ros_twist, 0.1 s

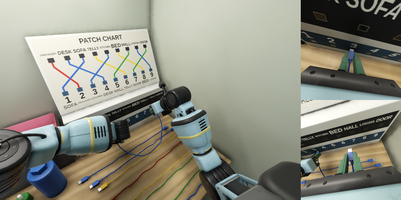R 607 -238 197, 65 18 -73, 27 -96 0, 15. L 628 -13 80, 64 18 -75, 28 -96 0, 15. Base. Head -22 34. Camera 141 -33 602, 77 -31 -56, -37 -93 0

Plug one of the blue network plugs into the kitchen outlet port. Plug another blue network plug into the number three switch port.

right_twist: {linear: {x: 0.000, y: 0.000, z: 0.000}, angular: {x: 0.00, y: 0.00, z: 0.00}}
right_gripper: {position: 0.000}
left_twist: {linear: {x: 0.000, y: 0.000, z: 0.000}, angular: {x: 0.00, y: 0.00, z: 0.00}}
left_gripper: {position: 0.000}
cmd_vel: {linear: {x: 0.000, y: 0.000}, angular: {z: 0.00}}
head: {pan: 0.00, tilt: 0.00}
